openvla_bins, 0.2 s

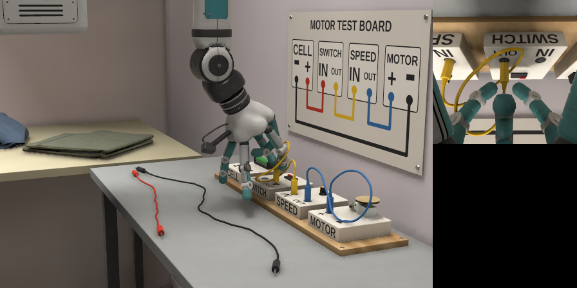R 120 42 1332, 51 78 36, 42 -59 69, 92, tips 0 -123 125, 111 -36 129, 11 15 146, 12 -18 93, -17 -6 146. Base. Camera 383, -1 -98 -20

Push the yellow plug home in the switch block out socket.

128 128 128 128 128 128 150 128 127 128 128 128 128 128 128 128 128 128 128 128 128 128 128 128 128
